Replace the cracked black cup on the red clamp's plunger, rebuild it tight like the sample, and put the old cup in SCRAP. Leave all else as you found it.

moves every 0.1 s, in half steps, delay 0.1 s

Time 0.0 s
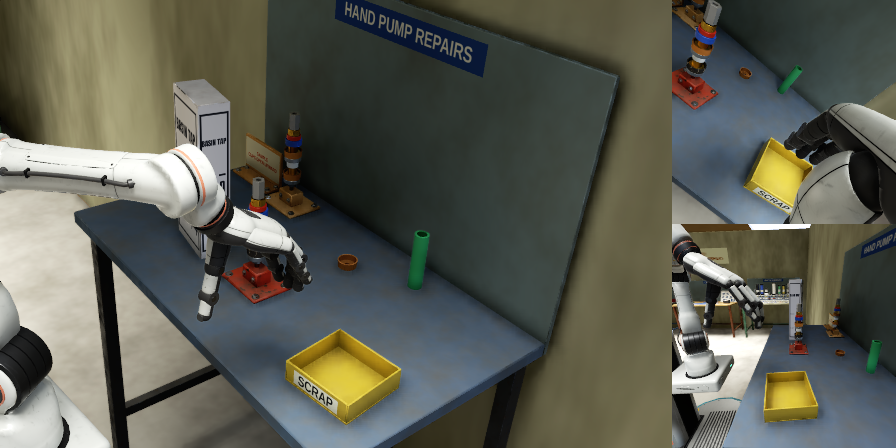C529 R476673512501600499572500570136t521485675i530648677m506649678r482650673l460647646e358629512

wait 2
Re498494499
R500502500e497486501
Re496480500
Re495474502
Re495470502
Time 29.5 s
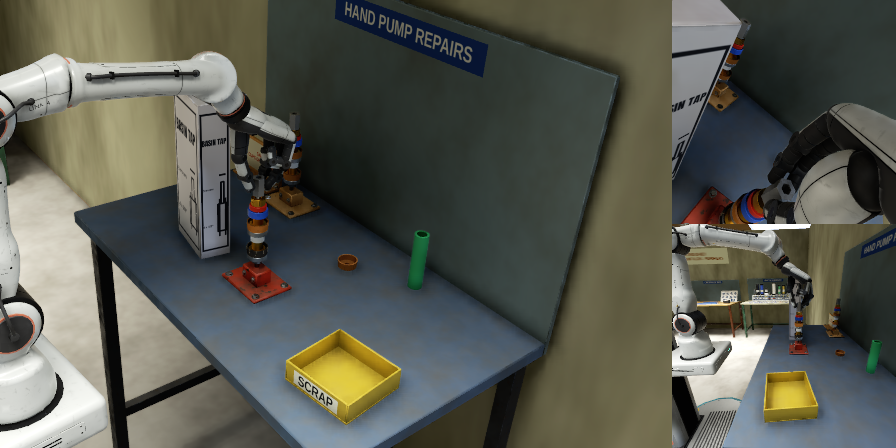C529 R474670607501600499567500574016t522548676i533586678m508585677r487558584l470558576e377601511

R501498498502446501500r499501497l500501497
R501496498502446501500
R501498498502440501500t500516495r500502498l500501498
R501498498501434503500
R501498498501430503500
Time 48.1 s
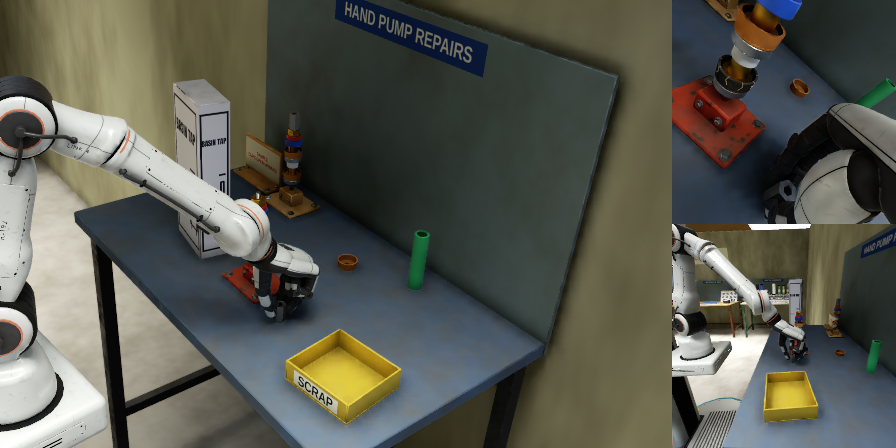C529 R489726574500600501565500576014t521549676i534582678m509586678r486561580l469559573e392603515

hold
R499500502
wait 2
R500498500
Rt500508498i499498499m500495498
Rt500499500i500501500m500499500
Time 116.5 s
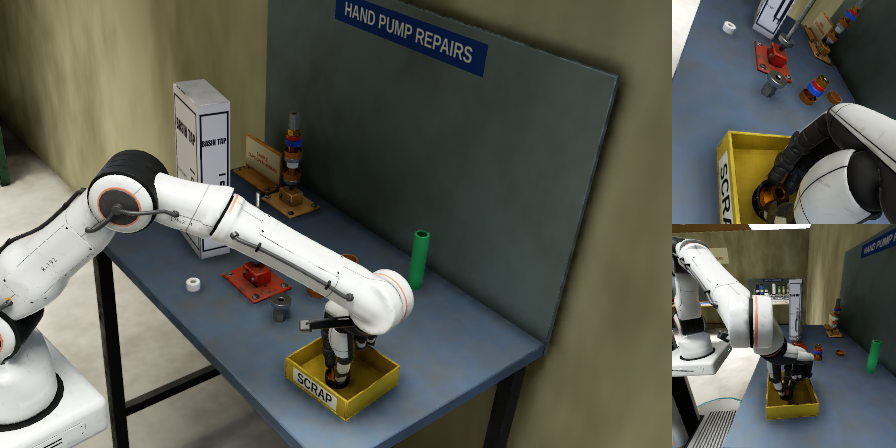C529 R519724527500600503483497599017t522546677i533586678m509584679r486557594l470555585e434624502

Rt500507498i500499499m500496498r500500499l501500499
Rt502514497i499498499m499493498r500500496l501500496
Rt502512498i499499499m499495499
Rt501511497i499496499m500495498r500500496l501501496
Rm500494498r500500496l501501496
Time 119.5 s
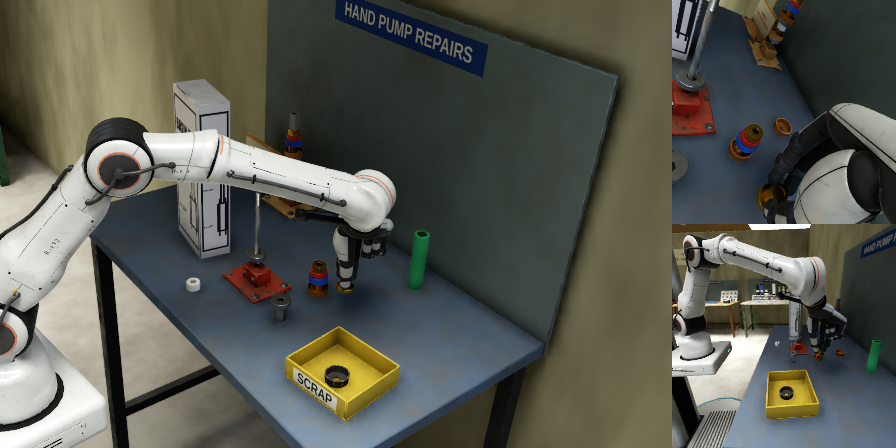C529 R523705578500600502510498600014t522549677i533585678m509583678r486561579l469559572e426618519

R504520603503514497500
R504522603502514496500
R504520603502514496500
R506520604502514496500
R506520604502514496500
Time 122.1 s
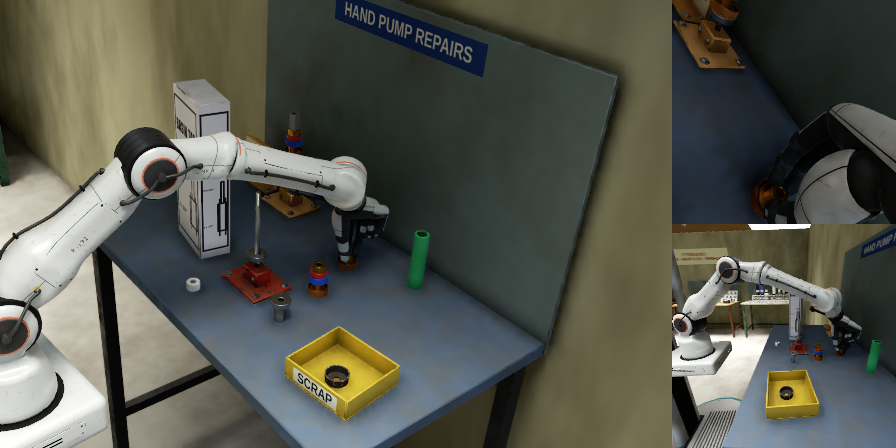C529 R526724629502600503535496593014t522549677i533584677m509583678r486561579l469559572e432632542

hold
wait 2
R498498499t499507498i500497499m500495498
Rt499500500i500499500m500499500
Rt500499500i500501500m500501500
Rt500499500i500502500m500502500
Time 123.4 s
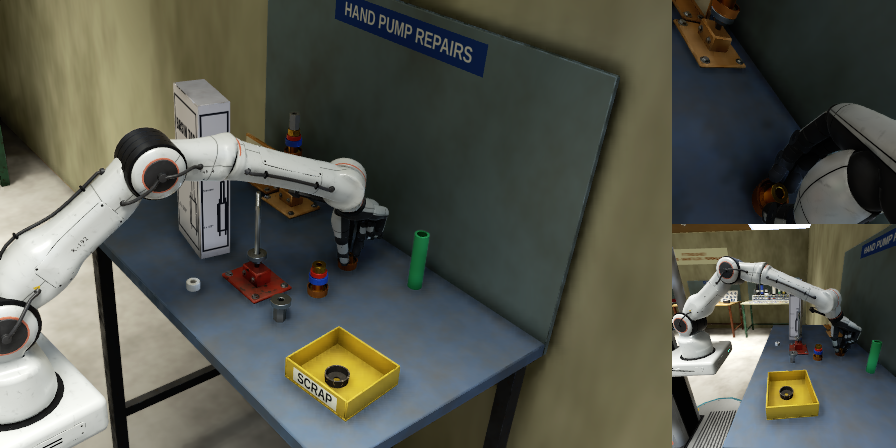C529 R526725629502600504535496593023t522544677i534589678m509588678r486561580l469559572e432632543

R499494497m500501500r500498509l501498507
R499486497r500499506
R498482499r500500505l500500504
Rr500500503
R498496499r500500503l501500502
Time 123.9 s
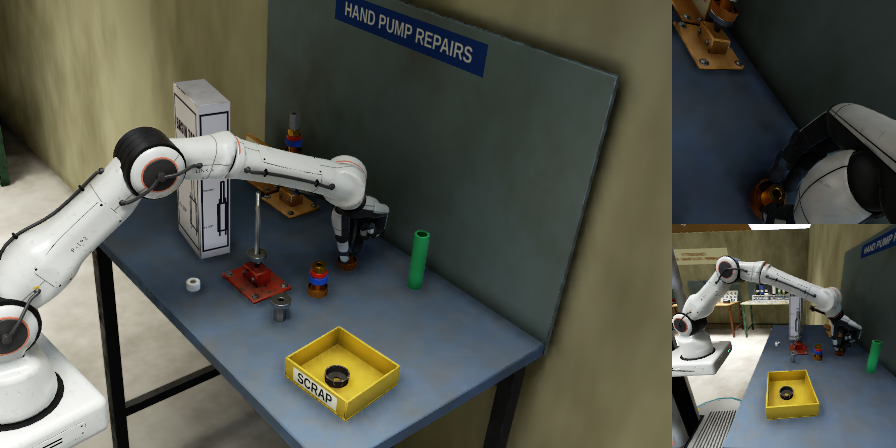C529 R526723629503600504535496594024t522544677i534589678m509589678r486558590l469556581e432632542

Rl501500502
Rr500499502l501500502
R499498497501500503500t500495500i500505501m500505500
R501498498502500505500t500489500i500511501m500511500
R503498499501500507500t500484500i500516500m500515500
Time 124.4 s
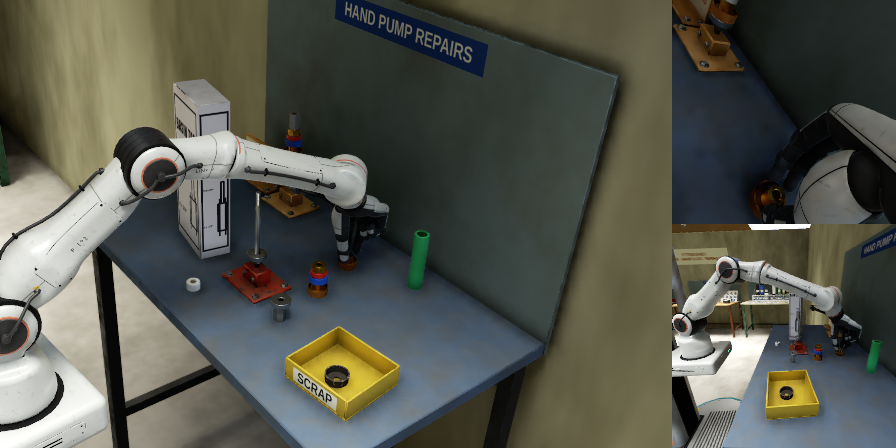C529 R526722629501600504535496594029t522542677i534591678m509592678r486557594l470556584e432632542

R501498498502500510500t500482500i500517500m500517500
R501498498502500510500
R501498498502500510500
R500500500502500510500i500502500
R500500500502500510500
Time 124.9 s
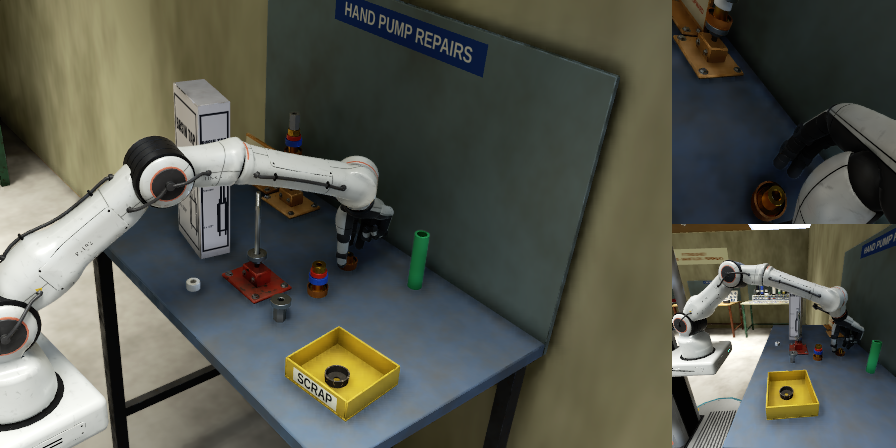C529 R526722629493600506535497593067t521522677i534610678m509611678r486557594l470556584e436636543

R501498498502500510500
R501498498502500510500
R503498499503500508500
R503500499503500508500
R501498498502500510500
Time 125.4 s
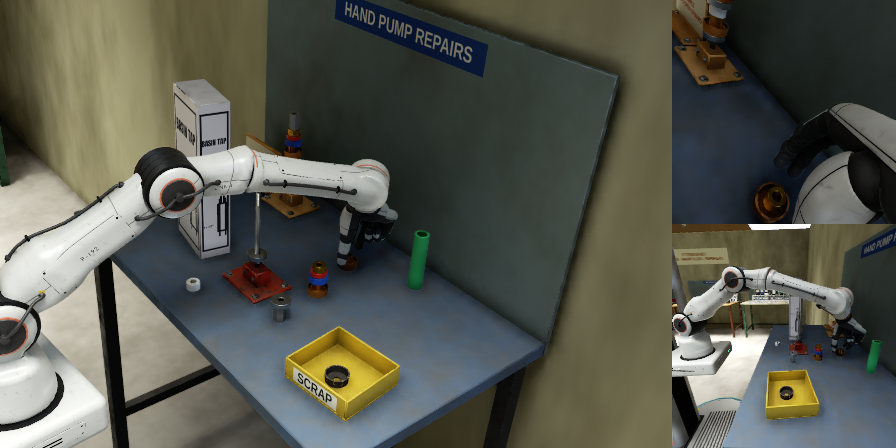C529 R526723629484598508535498594068t521521677i534611678m509611678r486557594l470556584e439641543

R501498498502500510500
R500506500501500507500
R498520499
R498528499
R498528499
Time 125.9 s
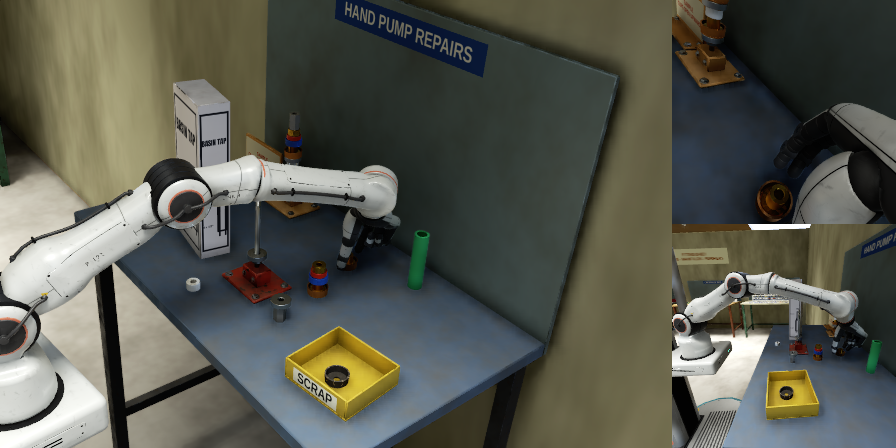C529 R526725629478597508535500594068t521521677i534611678m509611678r486557594l470556584e443646544

R498520499
R498508499
hold
Rm500502501
hold
R496502498t500506500i500494500m500496501
R496500498
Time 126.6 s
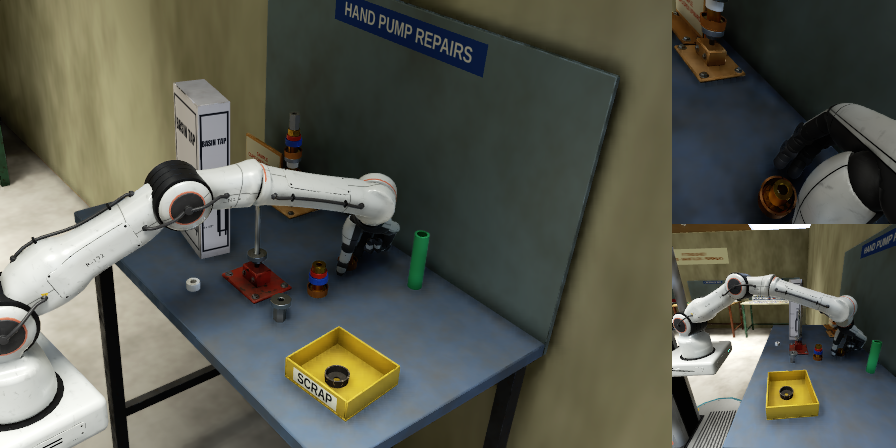C529 R527728629478597509535499594068t521521677i534611678m509610677r486557594l470556584e443647544

R496498498i500494499m500495500
Rt500505500i500493500m500495500
Rt500505500m500495500
Ri500495500m500495500
Rt500505500i500494500m500495500
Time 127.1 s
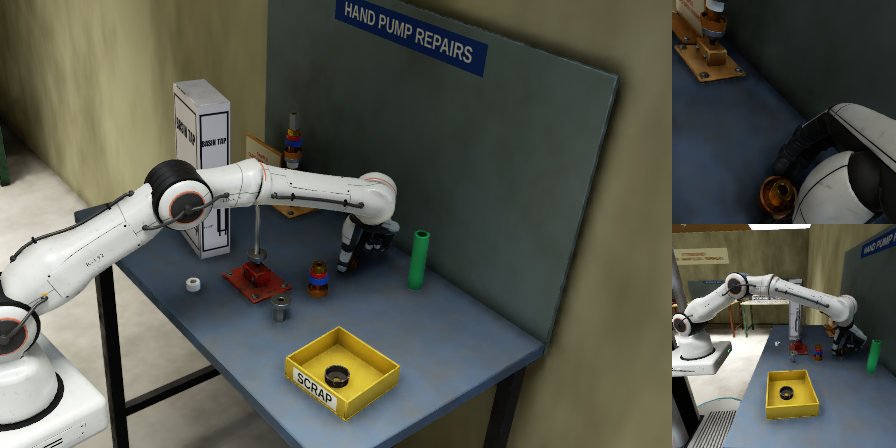C529 R526728629478597509535499594052t522529677i534601678m509604678r486557594l470556584e443647544

Rt500505500i500494500m500495500
Rt500505500i500495500m500495500
Rt500501499i500500499m500495500
Rm500495500
Rt500502499i500498499m499500500
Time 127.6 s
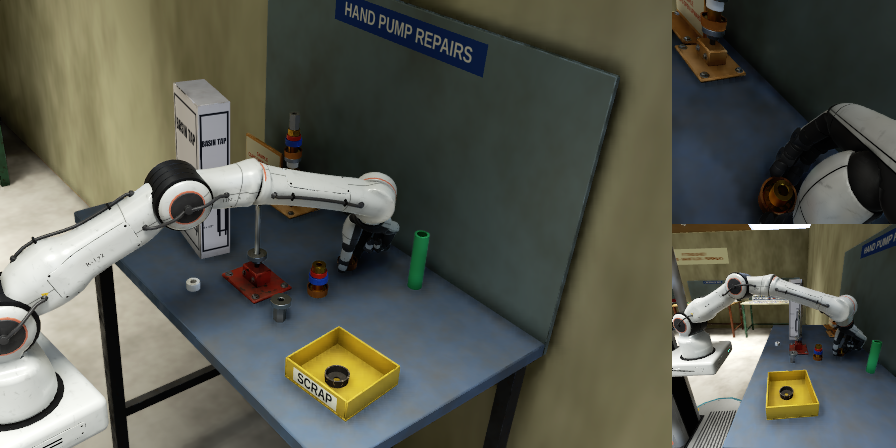C529 R526728629478597509535500594042t521533677i534596678m509597678r486557594l470556584e443647544

Rt500509499i499495500m500499500r500500499l500500499
Rt501515497i499492499m500496498r500500496l500500496
R499496497t501518497i499491499m500494498l501501496
R499494497i499491498m499493498r500500496l501501496
R498480499t502516497r500500496l501501496
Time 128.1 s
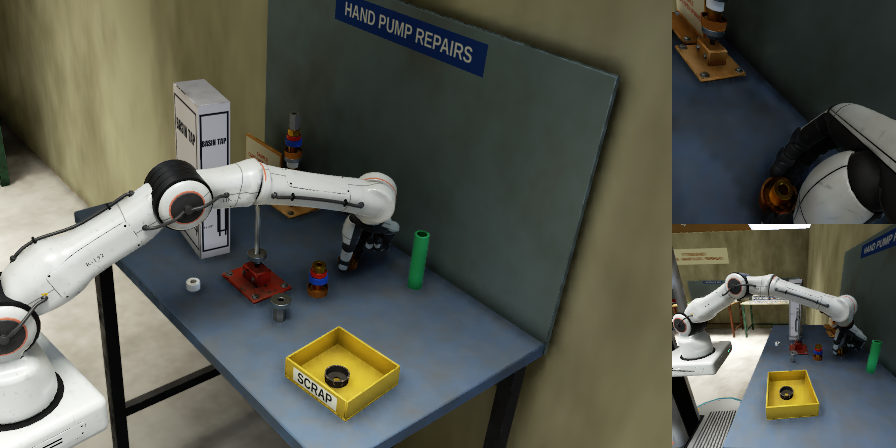C529 R526728629478597509535500594040t521535676i534595678m509597678r486557590l470556581e443647544

R496462498r500500496
R485438493r500501496l500501497
R467422485r499501496l500501497
R454410479
R447412476r499501496l500501497
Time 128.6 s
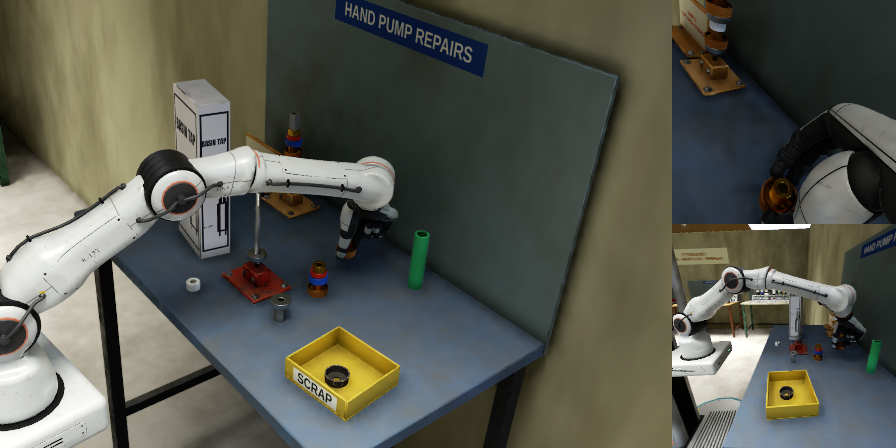C529 R523717628478597509536499593039t521535677i534595678m508597678r486558585l470558576e439640542

R445414475
R445416477
R445414477r500502498l500501499
R445414475
R446414473
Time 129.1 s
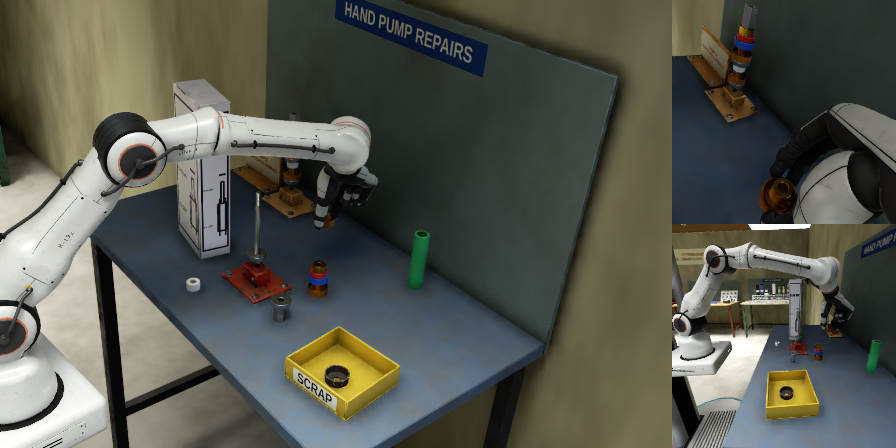C529 R509694622479597509536499593039t521535677i534595678m508597678r486559581l469559573e425621535

R444414474
R440420473
R434426470
R425442466
R416462462
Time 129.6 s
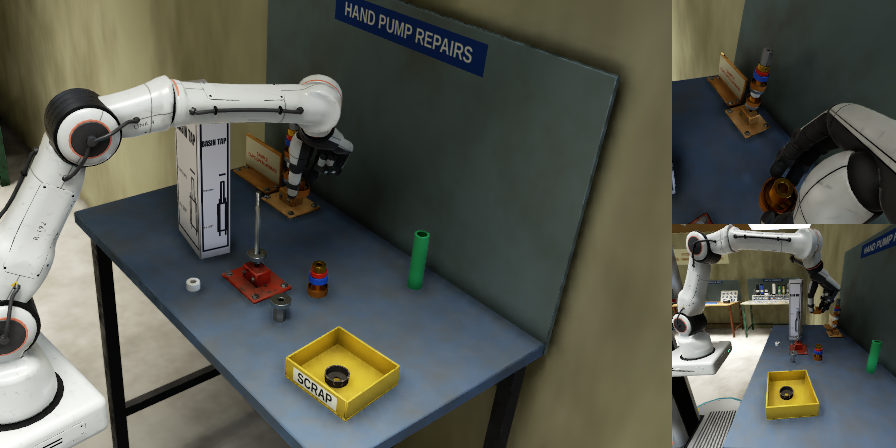C529 R494673615479597509536499593039t521535677i534595678m508597678r486560580l469560572e409610527

R420482464
R433496468
R457502478
R480502491i498490498r500501499
R496500498
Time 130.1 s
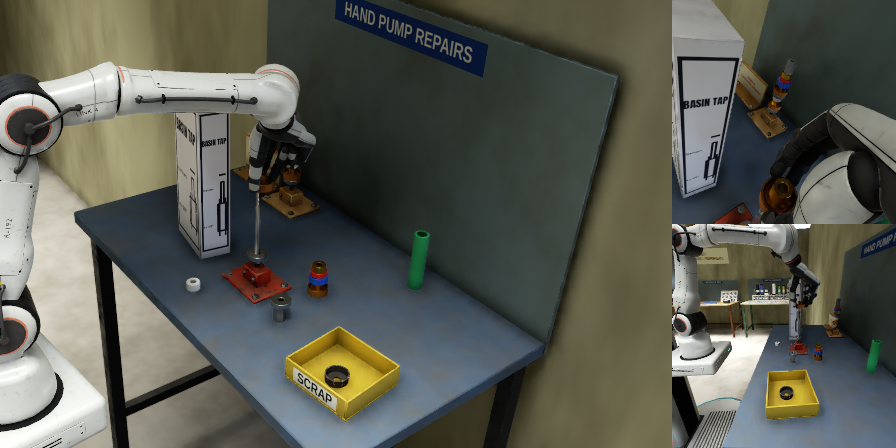C529 R475668607479597509536499593039t521535677i534595678m508597678r486560580l469560572e391603517

hold
hold
R498504499
R496512498
R496516498
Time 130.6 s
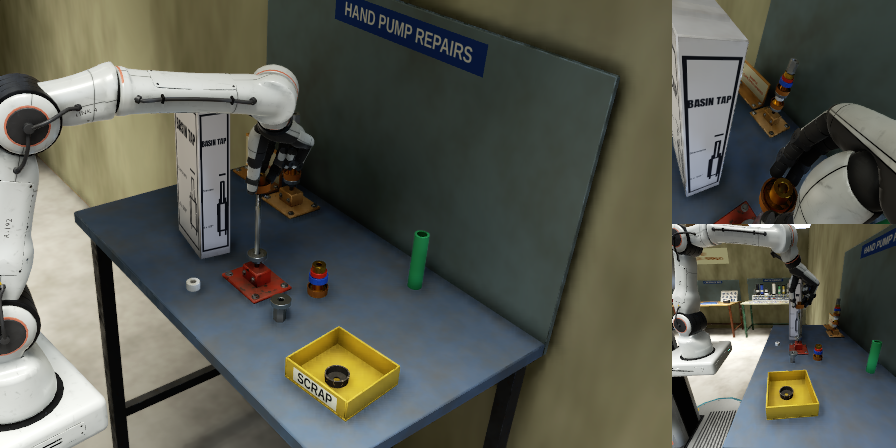C529 R475669607478597509535500593039t521535677i533595679m508597678r486561579l469560572e392603518

R499514497
R499508497
R499502497
hold
hold
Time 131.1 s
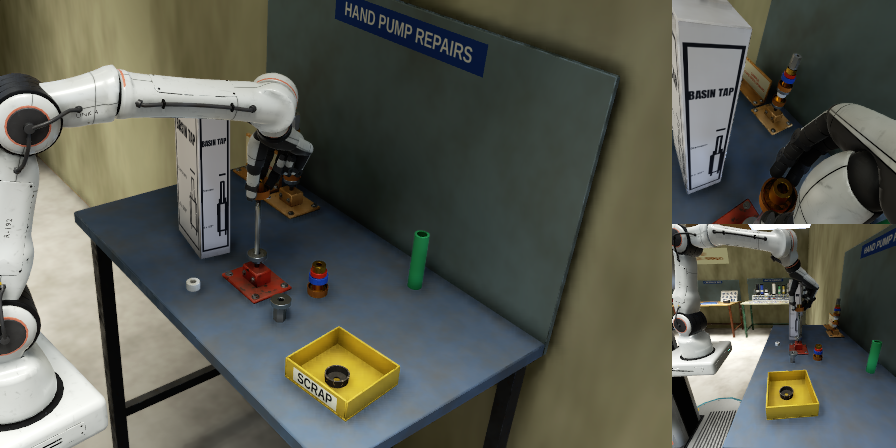C529 R475672607478597509535500594039t521535677i533595679m508597678r486561579l469560572e392603518

R498522499
R498546499
R499562497
R499560497
R499562497
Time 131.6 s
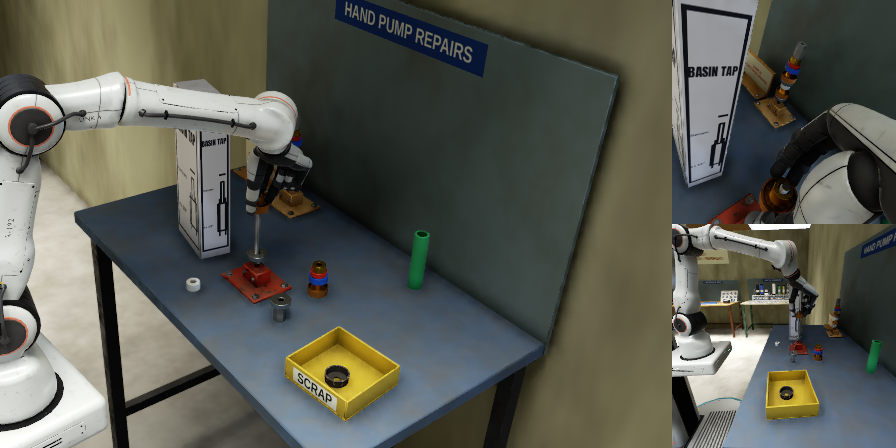C529 R475682607478597508535500594039t521535677i533595679m508597678r486561579l469560572e393603518

R499562497
R499562497
R498560499
R498560499t502515497i499489497
R499556497
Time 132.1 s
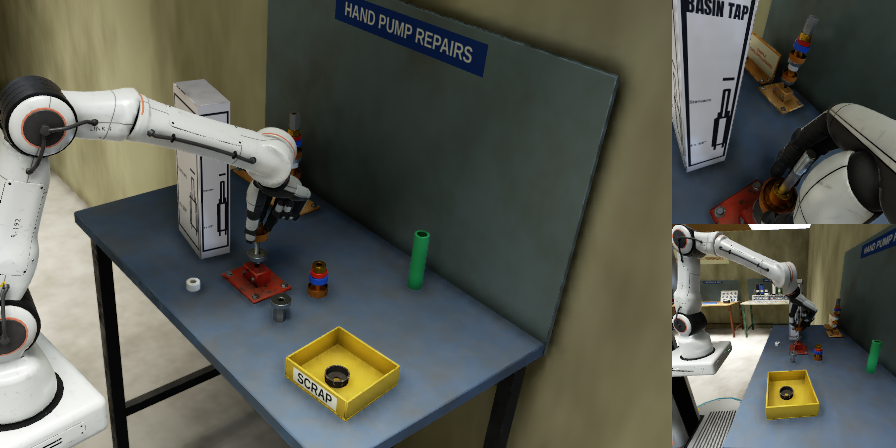C529 R475700607478597508535500594039t521535677i533595679m508596678r486561579l469560572e396604520

R499542497
R499526497
R499510497
hold
hold
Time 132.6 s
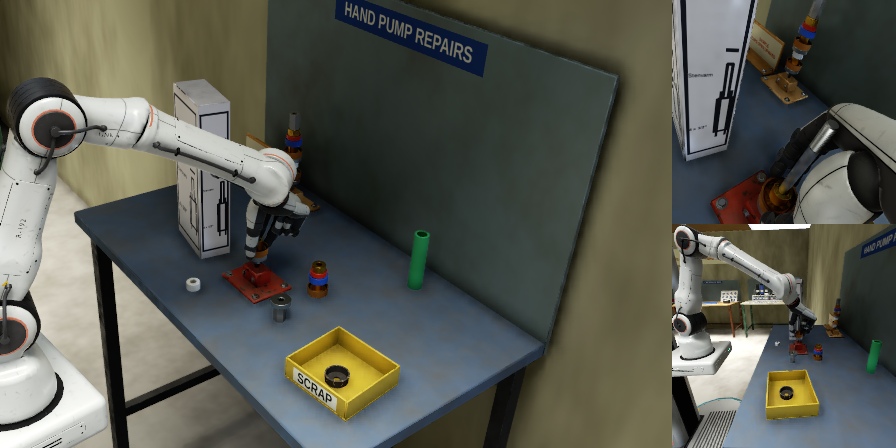C529 R475708607478597509535500594039t521535677i534595678m508596678r486561579l469560572e399605522

Rt501508499i499495499m500497499
Rt501500500i500499500m500499500
Rt500499500i500501500m500501500
R496502498t500499500i500502500m500502500
Rt500499500i500502500m500503500
Rt500498500i500503500m500503500
Rt500495500i500507500m500506500r500500504l501497503
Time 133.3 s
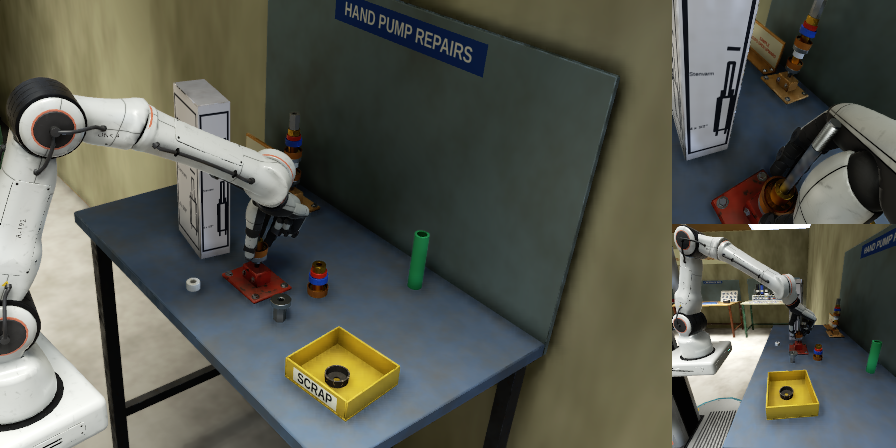C529 R474709607478597509535500594044t521533677i534597679m508598678r486561579l469560572e399605522

Rt500497500m500504500r500498505l500498504
Rr500497510l501497508
Rl500499505
Rr500500505
Rr500500503l501500502
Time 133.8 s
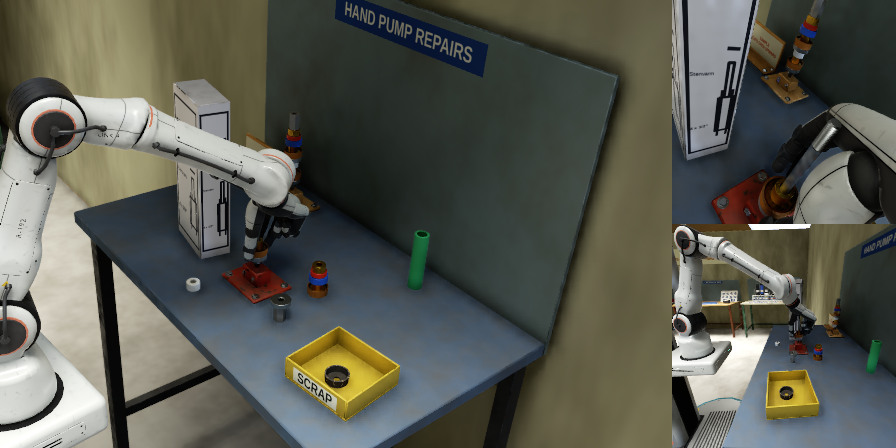C529 R474709607478597509535500594053t521529677i534604679m509603678r486558589l469556580e399605522

R501482498500498500500r500500503l501500502
R501452498500494500500l501500502
R499422497500492500500r500499502l500500503
R498400499500492500500r500499502
R498392499500492500500
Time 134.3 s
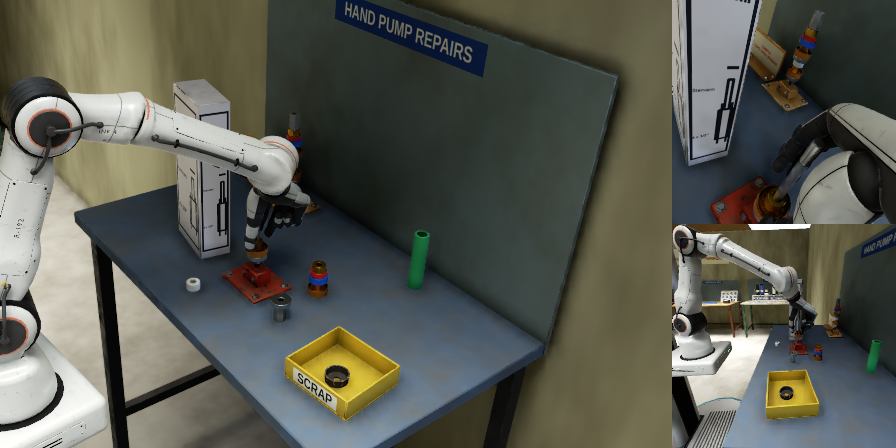C529 R475700607478597508532500595053t521529677i534604679m509603678r486557593l470556583e398605521

R500388500500490500500l501499501
R499392497499490502500
R499400497499492502500
R485428495498492499500
R462468492498490495500
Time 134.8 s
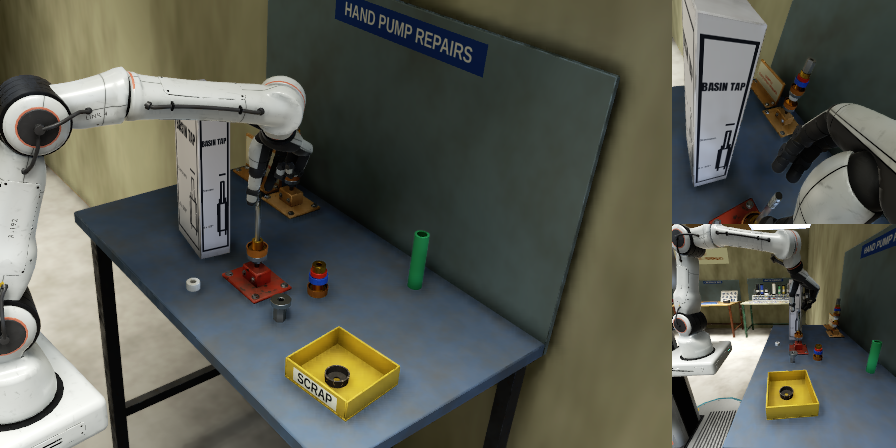C529 R474671606478597506525500597053t521529677i534604679m509603678r486557594l470555585e395604519

R434506485498490490500
R414532481498492486500
R407550478497492483500
R411564477497492483500
R425576481498490486500
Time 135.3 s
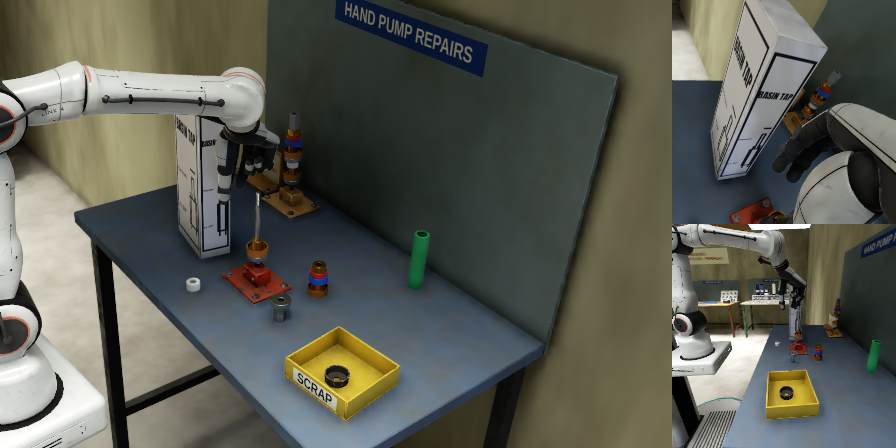C529 R457674603489599502517500599053t521529677i534604679m509603678r486557594l470555585e379601511

R441586484499490488500
R457596489499492493500
R468602492500492496500
R479606493499492497500
R485608493501492498500
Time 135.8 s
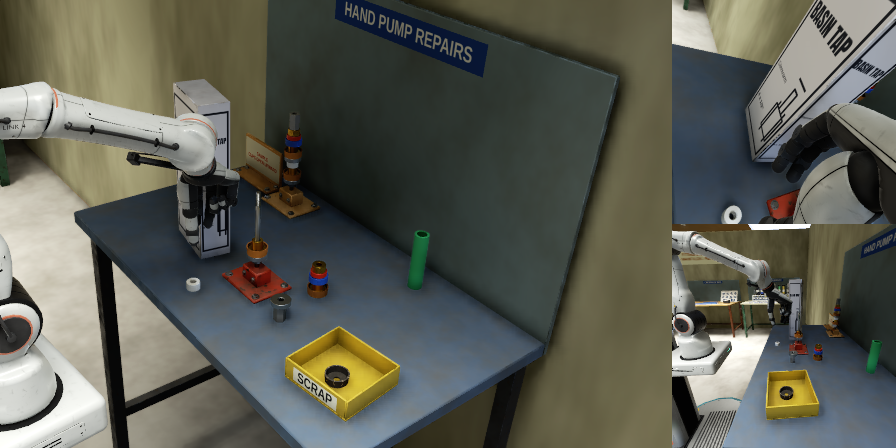C529 R443698600499600500509500600053t521529677i534604679m509603678r486557594l470555585e370601505

R488594497501492498500
R491576496501492498500
R495550498501494498500
R499522497
hold
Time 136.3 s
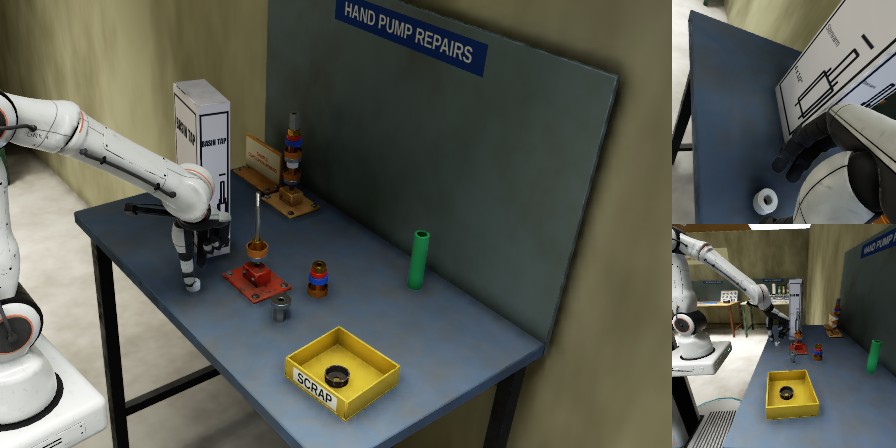C529 R440722599501600500501500600053t521529677i534604679m509603678r486557594l470555585e378601511

hold
hold
hold
R500512500t501503500i500497500m500498500
R500526500t501506499i499496499m500498499r500501499l500500499
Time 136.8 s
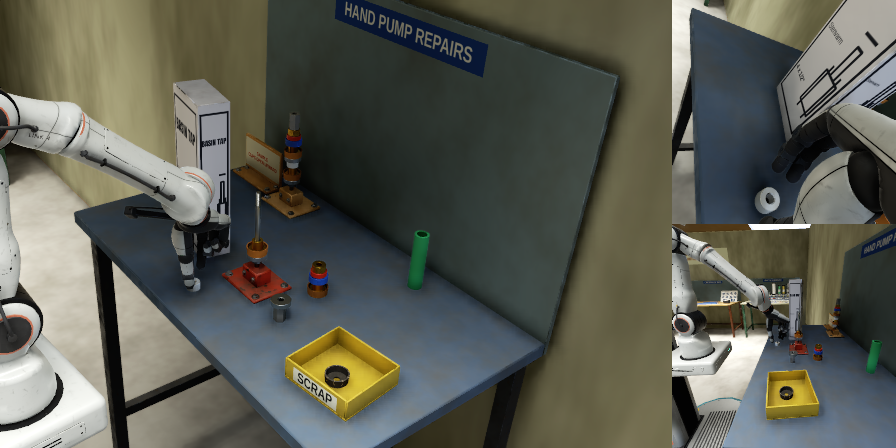C529 R440722599501600500501500600053t521529677i534604679m509603678r486557594l470555585e378601511

R499534497500498500500t501503500i500497500m500498500r500501500l500501500
R499528497i500499500
R499516497t500499500
R500504500
Rl500499500
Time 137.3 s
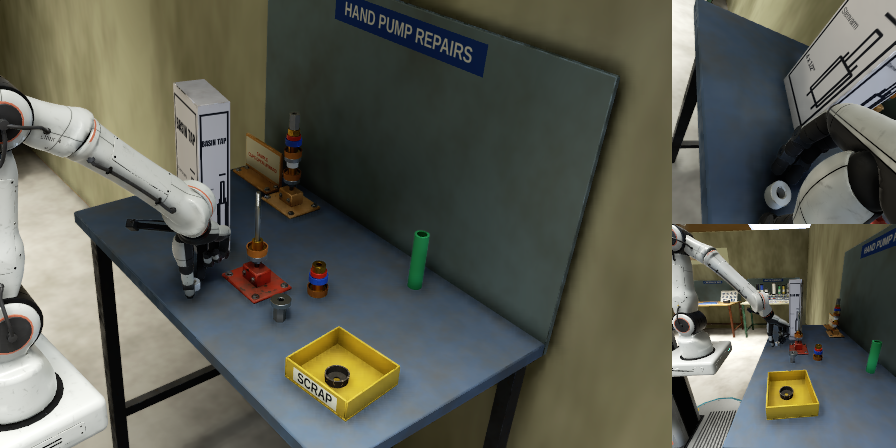C529 R440729599501600500500500600047t522533677i534601678m508601678r486558594l470556585e382601514

hold
R499498497t500503500i500496500m500497500
Rt500505500i500494500m500495500
Ri500494500m500495500
Rt500504500i500494500m500495500
Rt500504500i500494500m500495500
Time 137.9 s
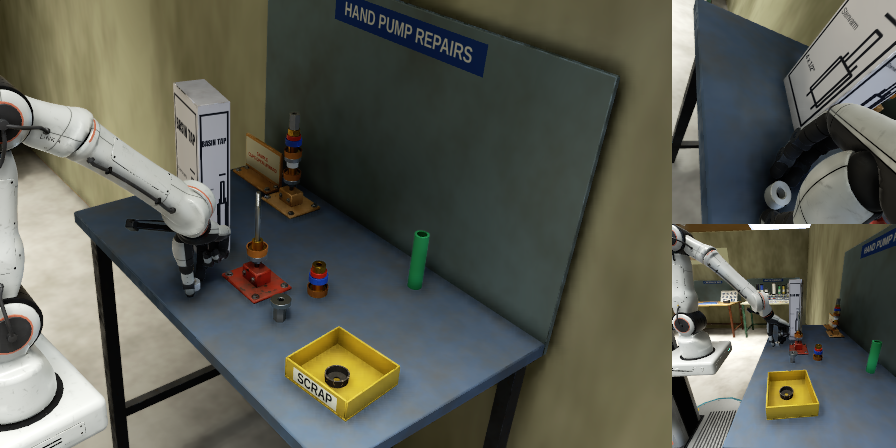C529 R440729599501600500500500600037t522537677i534595678m508596678r486558594l470555585e382601514

Ri500494500m501495500
Rt500504500i500494500m501495500
Rt499504500i500494500m500495500
Rt499504500i500493500m500495500
Rt500501500i500493500m500494500
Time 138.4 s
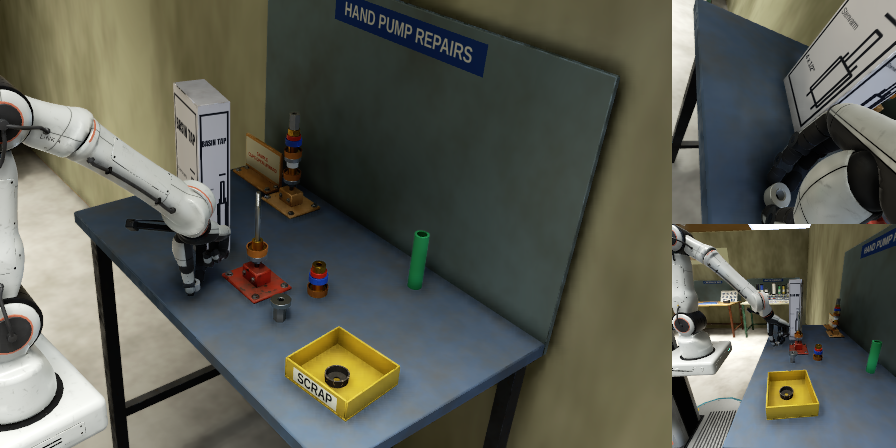C529 R440729599501600500500500600024t521542677i534586679m509589678r486558594l470555585e382601514

Rt500503499i499497499m500499499
Rt501510497i499497498m500497498r500500497l501501498
Rt502517495i499496497m499496497r500500496l501501496
Rt502517495i499493497m499494497r500500496
Rt502515496m499493497r500500496l501501496
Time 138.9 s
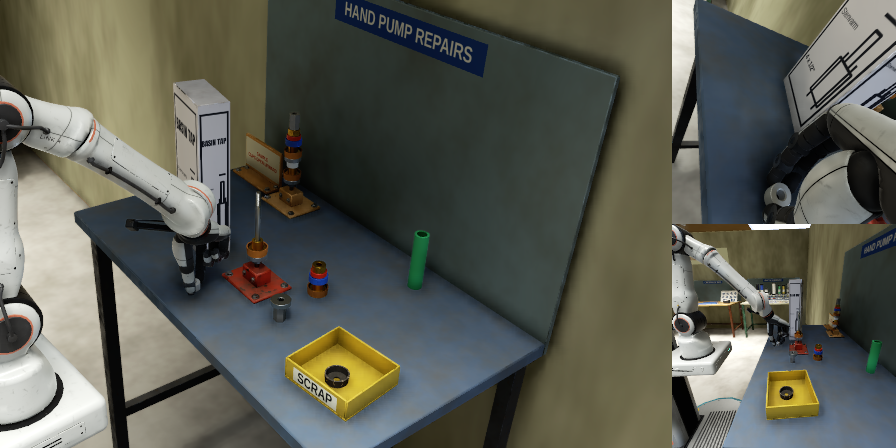C529 R440729599501600500500500600020t521544676i534584678m509587678r486558591l470556582e382601514

Ri498492498r500500496l501501496
Rr500500496
Rr499501496l500501497
Ri498491497r499501496l500500497
hold
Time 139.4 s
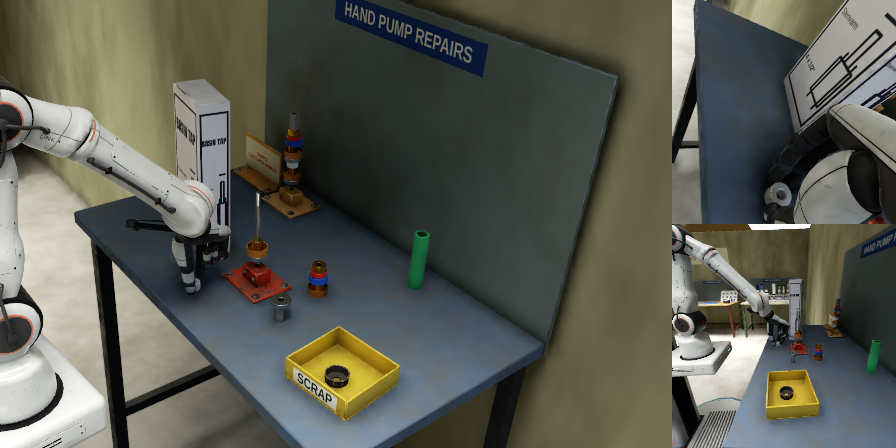C529 R440729599501600500500500600020t521544676i534584678m508587677r486558585l470558577e382601514

Rr500501496l500501497
hold
hold
Rr499502498l500501499
hold
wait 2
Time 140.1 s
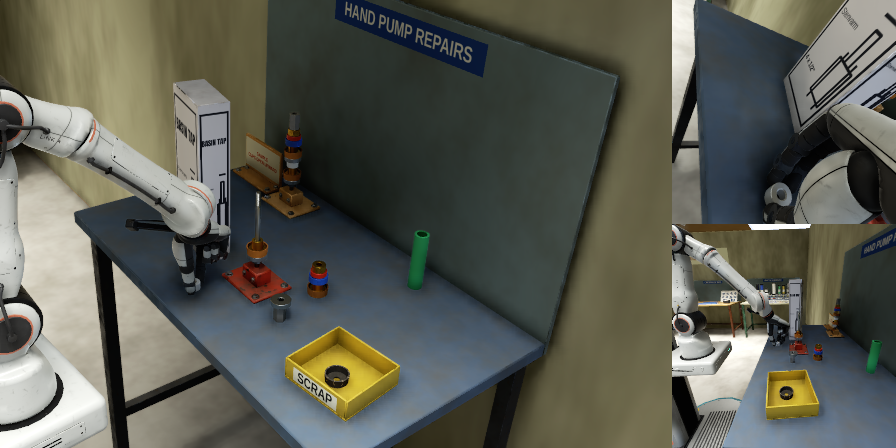C529 R440729599501600500500500600020t521544676i534584678m508587677r485560580l469559573e382601514

R500494500
R500488500
R501468498500506500500
R503448499500510500500
R513424501500512500500
R522406505500512500500
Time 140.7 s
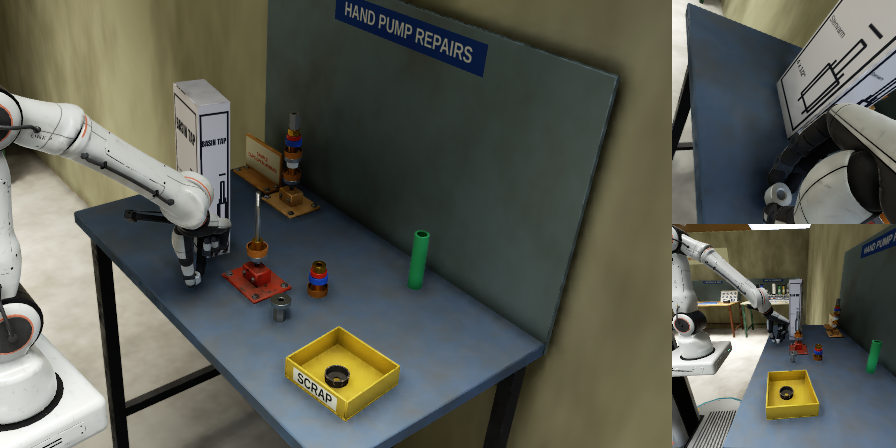C529 R440723599501600500504500600020t521544676i534584678m508587677r485560580l469560573e378601511

R526398505500512500500
R528400506500510500500
R530398507500510500500t501514497m500494498r500501499
R530398507499512502500
R528400506499512502500
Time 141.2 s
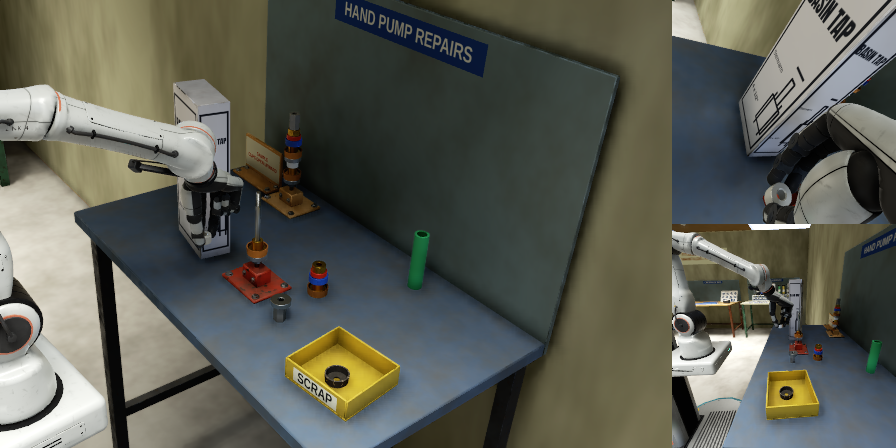C529 R447696600501600501515499599020t521544676i533584678m508587677r485560580l469560573e370601505

R531402505500512500500
R540406509500510500500
R551414512498510499500
R571442517498512499500
R584470518500512500500
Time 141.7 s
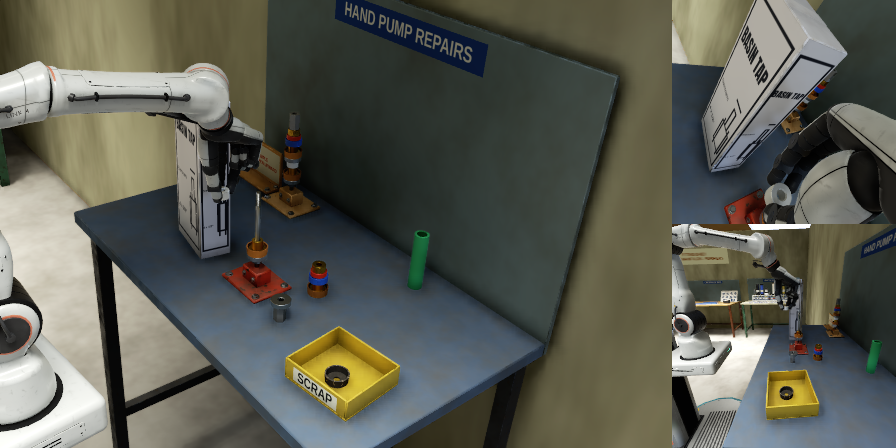C529 R457670603501600500526500597020t521544676i533584678m508587678r486561579l469559572e372600506

R578498518500512500500
R560512514501510498500
R532510508501506498500
hold
R499500497
